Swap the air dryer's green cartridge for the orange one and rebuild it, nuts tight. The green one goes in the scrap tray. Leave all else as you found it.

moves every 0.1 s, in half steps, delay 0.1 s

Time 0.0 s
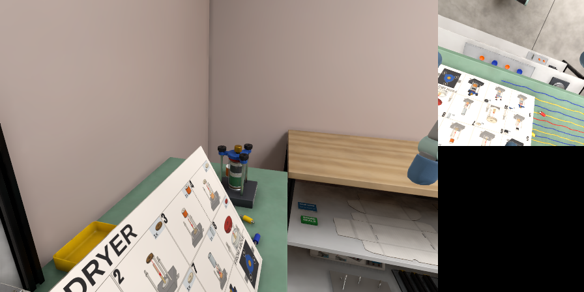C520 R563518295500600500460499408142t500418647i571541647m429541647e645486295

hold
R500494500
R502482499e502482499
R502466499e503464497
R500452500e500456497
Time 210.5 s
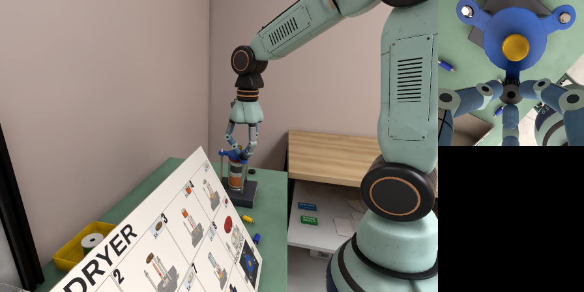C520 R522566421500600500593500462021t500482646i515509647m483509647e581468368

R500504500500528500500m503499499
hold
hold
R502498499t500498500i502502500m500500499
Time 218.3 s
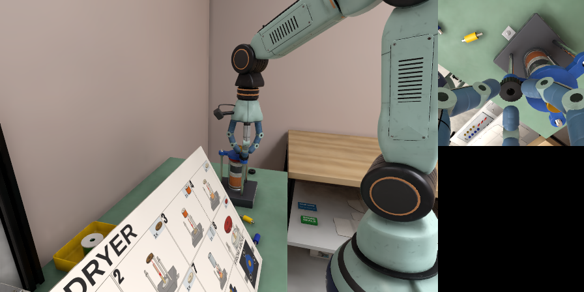C520 R522565421500600500482500598026t500479646i518511647m482510646e581468368

R500500500500380500500
R500500500500382500500
R500500500500384500500
R500500500500382500500t500503500i498498500m502499500
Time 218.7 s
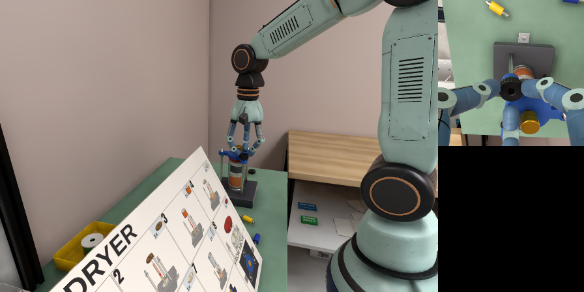C520 R522565421500600500418500557026t500479646i518511647m482510646e581467368

R500500500499380498500t500506498i492495496m507496497
R500500500499380498500t500502500i498499500m502499500
R500500500498382501500t500507497i491495496m509495496
R500500500498384501500t500498501i502501502m498501502
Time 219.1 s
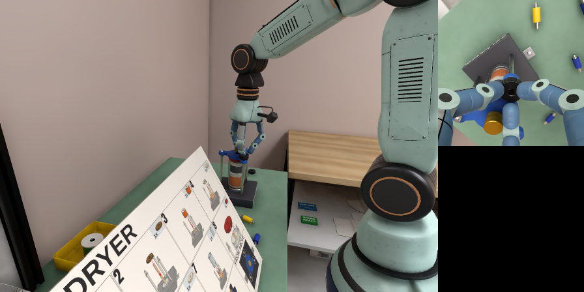C520 R522565421500600500408500460017t500483646i513508645m486508645e581468368

R500500500500384500500t500506498i493496497m507496497
R500502500500382500500t500497502i505503502m496502502
R500500500500382500500m496502502
R500500500500382500500
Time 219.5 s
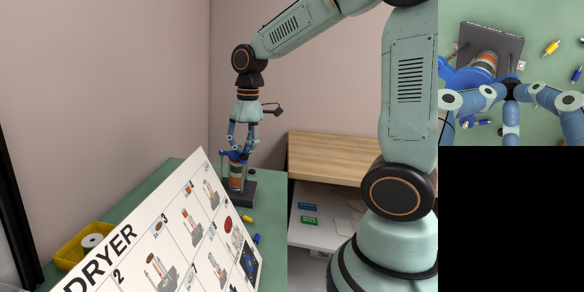C520 R522565421500600499473499404012t500485646i512507645m488507645e581468368

R500500500500382500500
R500502500498390501500t500499500
R500506500498430501500
R500510500500484500500
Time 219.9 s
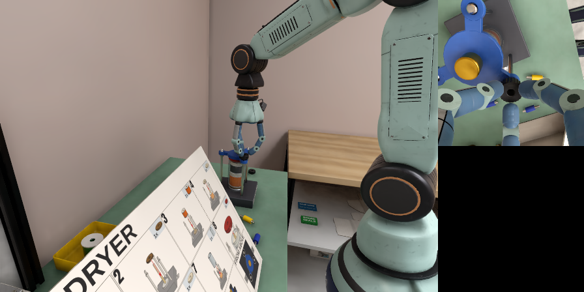C520 R522565421500600499547499412020t500482647i515509646m485509647e581468368

R500508500502546499500
R500506500502596499500
R500506500500616500500
R500506500500620500500
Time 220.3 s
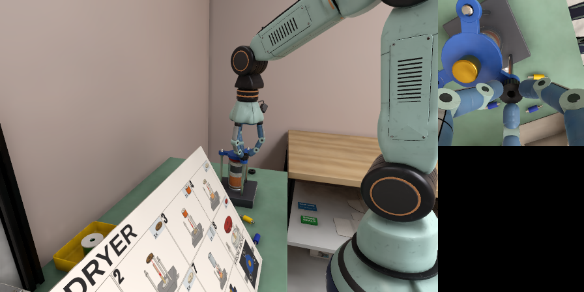C520 R522566421500600500523500403020t500482646i516509646m485509646e581468368

R500504500500620500500
R500504500500622500500i499501501m498500501
R500506500499622498500
R500506500499622498500
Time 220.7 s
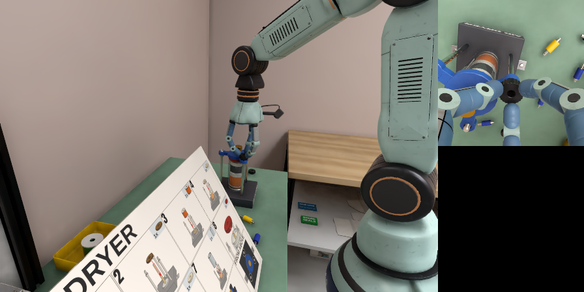C520 R522566421499600500431499428020t500482646i516509647m485509646e581468368

R500506500502622499500
R500506500502620499500
R500504500500620500500t500500501m497499502
R500504500500622500500i499501500
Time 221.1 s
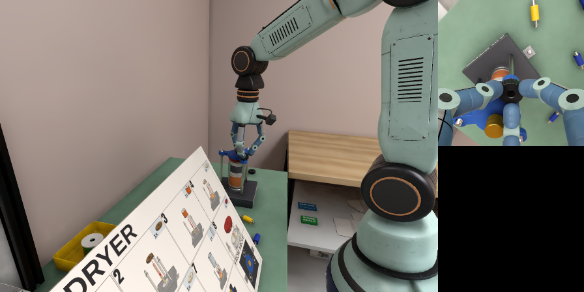C520 R522566421500600500400500498020t500482646i516509647m485509646e581468368

R500506500499620498500
R500506500500620500500
R501506502500620500500i499501500
R500506500500620500500
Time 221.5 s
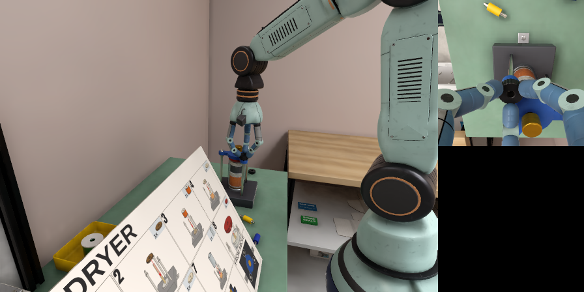C520 R522566421500600500444500583020t500482647i516509647m484509647e581468368

R500506500500622500500
R500506500500620500500
R500506500500622500500t500500499m498500500
R500506500500622500500
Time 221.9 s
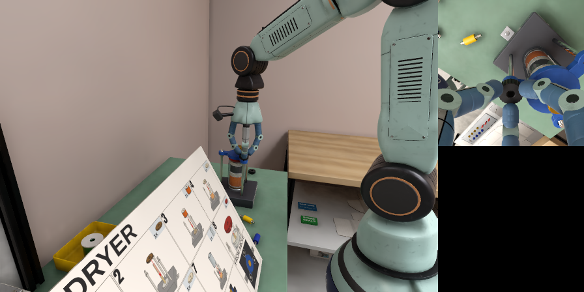C520 R522566421500600500530500596020t500482647i515509647m484509647e581468368

R502506499500622500500m499500500
R502504499500620500500
R500504500500620500500
R500504500499622498500
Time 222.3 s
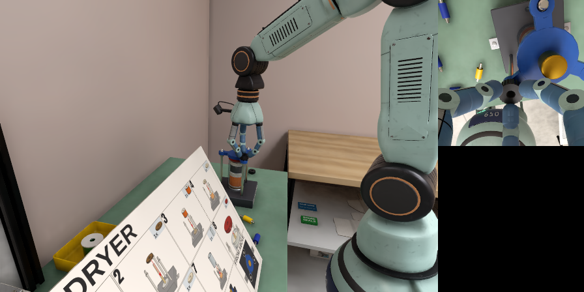C520 R522566421499600500588501547021t500482646i516509647m484509646e581468368

R500504500499622498500m499500501
R500504500502614499500
R502504499502572499500
R500504500500528500500t500501501
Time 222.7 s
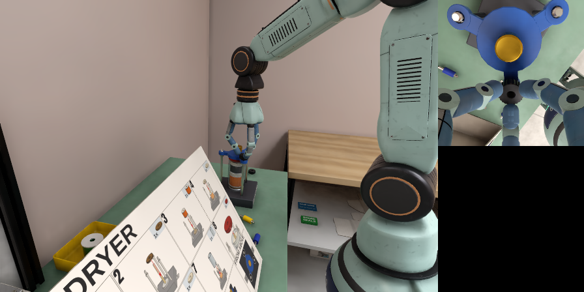C520 R522566421500600500593500462021t500482646i515509647m484509647e581468368

R500504500
hold
Rt500498500i502502500m497501500
R500500500t500497500
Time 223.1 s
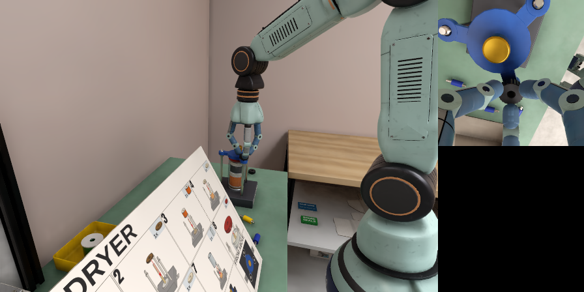C520 R522566421500600500588500452021t500482647i516509647m484509647e581468368

R500494500500494500500m497502500
R500494500500452500500t500497500m499501500
R500498500500406500500t500499500i501500500
R500500500500386500500m501500500
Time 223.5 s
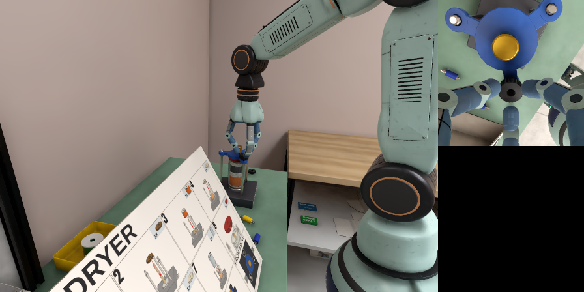C520 R522565421500600500599500486027t500479647i517511647m481511647e581468368

R500500500500382500500t500501500i500499500
R500500500500382500500
R500500500500382500500
R500500500497382499500
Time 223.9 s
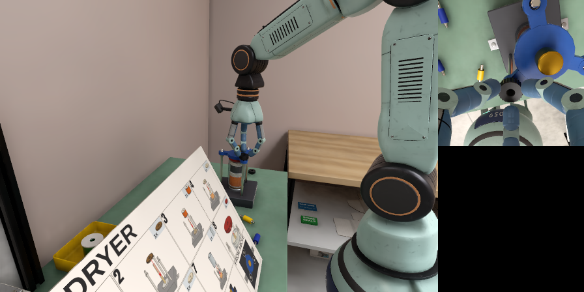C520 R522565421500600500573500568025t500479647i518510647m482511647e581468368

R500500500497382499500
R500500500500382500500
R500500500501382502500
R500500500498382501500
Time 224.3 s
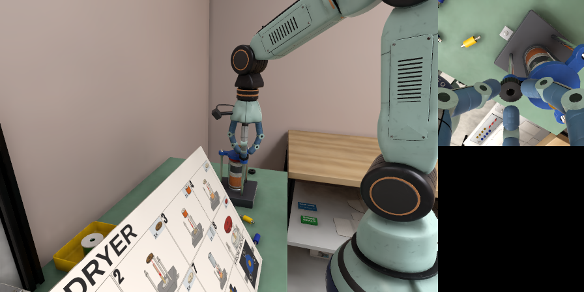C520 R522565421500600500493500600025t500479647i517510647m482511647e581468368

R500500500497382499500
R500500500500382500500
R500500500500380500500
R500500500500382500500
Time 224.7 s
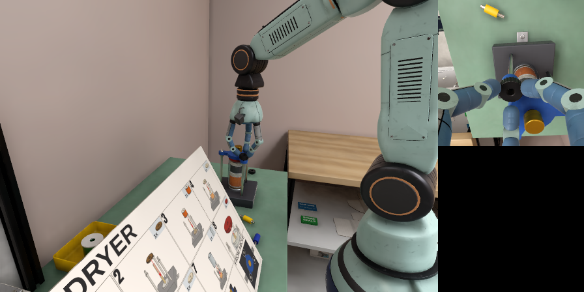C520 R522565421500600500425500566025t500479647i517510647m482511647e581468368

R500500500498382501500t500501500m501499500
R500500500498382501500t500506498i494496497m506496497
R500500500500382500500t500501500i499499500m501499500
R500500500500380500500t500506497i492495496m508495496
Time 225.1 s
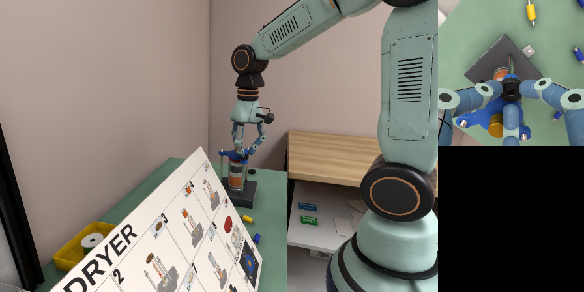C520 R522565421500600499402500482019t500483646i515508645m485509645e581468368

R500500500500382500500t500499500i502501501m498501501
R500500500500382500500t500499501i502501501m499501501
R500500500500382500500m497502502
R500500500500382500500i501501501
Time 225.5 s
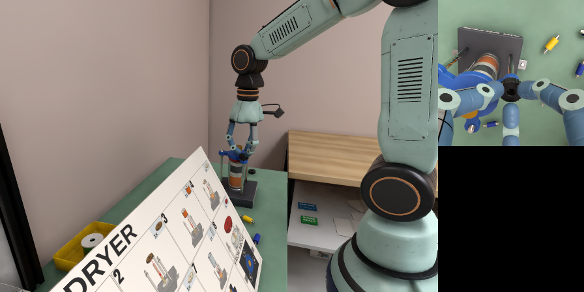C520 R522565421500600500452500412019t500483646i515508646m485509646e581468368

R500500500500382500500
R500500500498382501500
R500502500498390501500
R500506500500430500500
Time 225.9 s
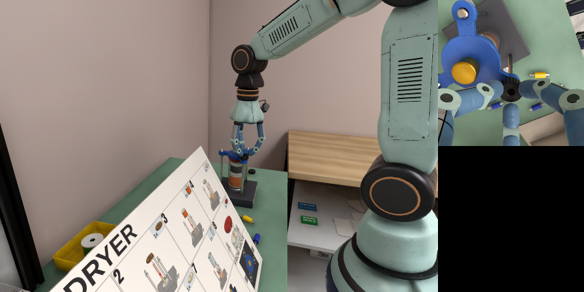C520 R522565421500600499538499407020t500482647i516509646m485509646e581468368

R500510500500482500500
R500508500500544500500
R500506500500590500500
R500506500502608499500
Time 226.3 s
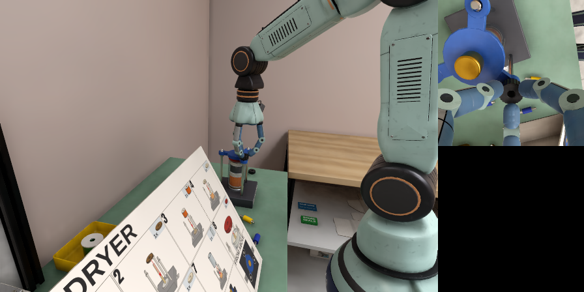C520 R522566421500600499535500406020t500482647i516509646m485509646e581468368

R502506499502614499500
R502506499500616500500m498499501
R500506500500612500500
R500506500499612498500
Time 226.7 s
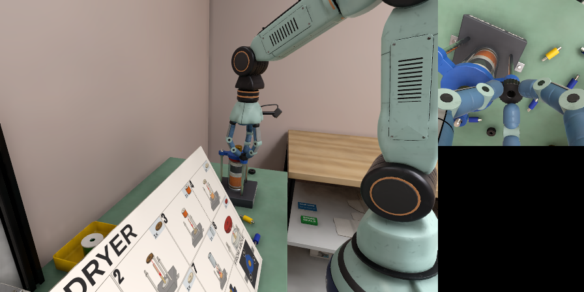C520 R522566421499600500446500416020t500482647i516509646m485509646e581468368

R500504500499614498500
R500504500500612500500
R500506500500614500500i499501501m498500502
R500506500500614500500
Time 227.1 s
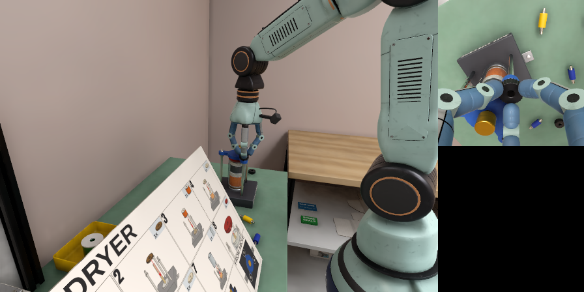C520 R522566421499600500401499484020t500482647i516508647m485509646e581468368

R500506500499614498500
R500506500499612498500i499502500m497499501
R501504502500606500500t500494500i503505500m492500501
R500500500500568500500t500491499i506507499m490501500
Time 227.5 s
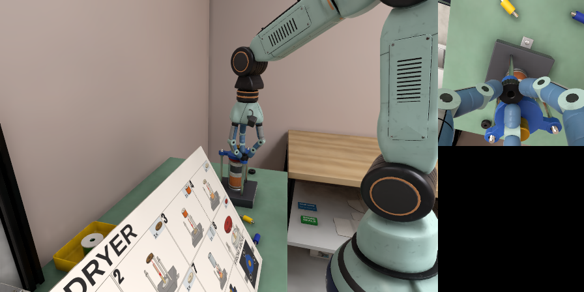C520 R522566421500600499415500553023t500481647i518508647m483511648e580468368

R500496500500526500500t500491499i505507499m492502499
Rt500497500i504502500m498502499
R500502500t500501500i501499500m501501499
R500510500m502501500
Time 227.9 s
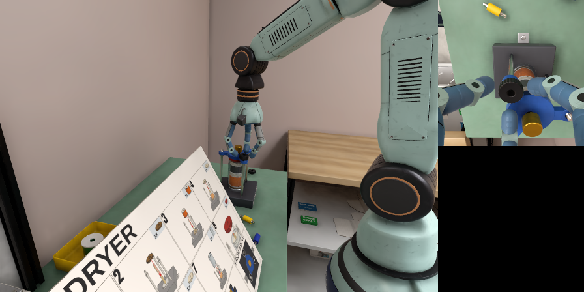C520 R522566421500600500428500569038t500473646i523515647m476512647e581468368

R500516500t500504500i496497500m505498500
Rt500504500i496497500m505498500
Rt500504501i496497500m505497500
Rt500504501i495497500m505498500
